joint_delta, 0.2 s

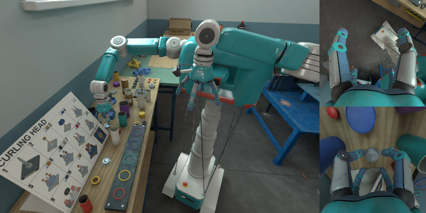R joints 51 84 -76 90 -88 62 136, 411 -520 50, 0 0 -100, 48 88 0, 55, tips 0 -34 123, 34 0 123, 0 34 123, -34 0 123. L joints 106 23 -66 78 -76 100 -10, 418 -22 356, 0 0 -100, 0 -100 0, 126, tips 0 73 123, 73 0 123, 0 -73 123, -73 0 123. Torso joints 528. Base. Camera 930 87 663, -73 -37 -57, -46 89 2

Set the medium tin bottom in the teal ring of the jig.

R491479497474495489492501t500500500i500500500m500500500r500500500 B500500500
